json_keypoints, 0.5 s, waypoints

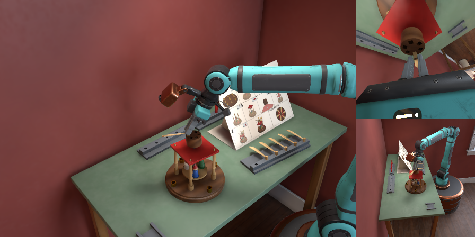R 532 355 255, 30 35 -89, -75 66 0, 13. Camera -178 1022 961, 63 -55 -56, -68 -74 -4
{"arm": {"points": [496.4, 313.5, 361.8, 544.7, 344.8, 255.3, 520.0, 366.2, 255.4]}}

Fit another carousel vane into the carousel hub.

{"arm": {"points": [495.0, 309.1, 386.2, 543.3, 340.3, 279.6, 518.6, 361.8, 279.7]}}
